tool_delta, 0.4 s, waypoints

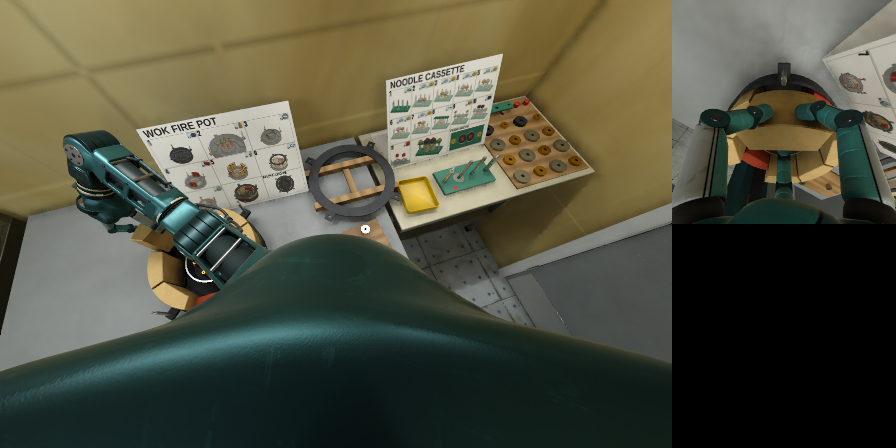R -498 580 261, 3 100 -2, 83 -1 56, 40, tips 0 -24 150, 21 12 150, -32 19 152. Base. Camera 752, 0 91 41, 100 0 0

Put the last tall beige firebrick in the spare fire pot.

R501500551500500500485t498513495i475503490m540475472 B500500500
